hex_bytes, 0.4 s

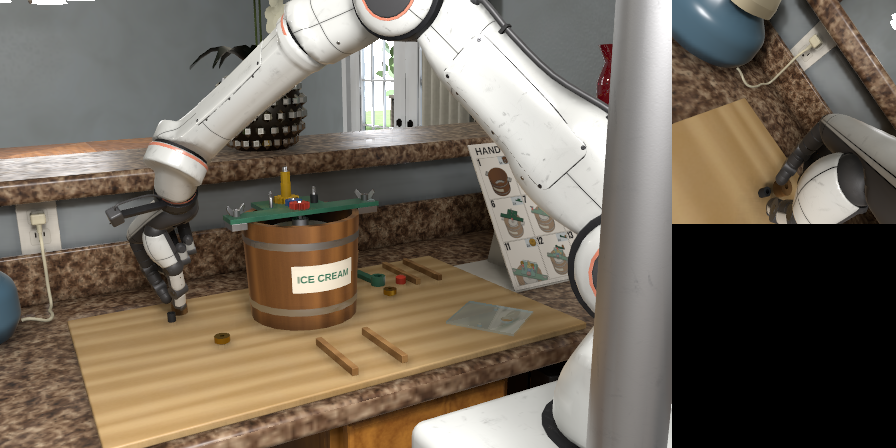R -288 373 1053, 16 98 14, -66 0 75, 8, tips 21 45 177, 24 87 178, 7 62 106, -14 57 94, -30 55 85. Base. Camera 430, -1 24 97, 100 3 0

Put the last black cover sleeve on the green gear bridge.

835818870800800800F178008008008008008007F0801800800800800800800800800800800
